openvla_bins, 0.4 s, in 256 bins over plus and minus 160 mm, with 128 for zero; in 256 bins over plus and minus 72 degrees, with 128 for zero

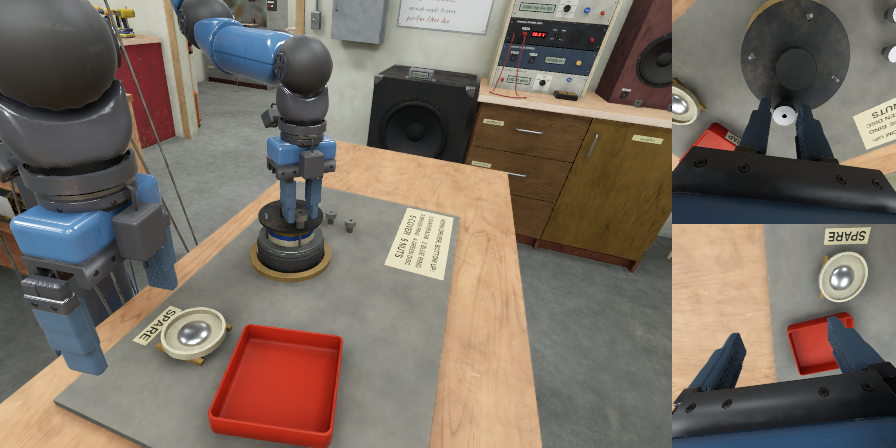R -192 82 337, -7 85 52, 18 -50 85, 94. L -59 -22 603, -7 85 52, 88 -19 44, 31. Base. Camera 1287, 7 -85 -52

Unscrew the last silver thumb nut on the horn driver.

128 128 128 128 128 128 255 128 128 128 121 206 175 83 128 128 128
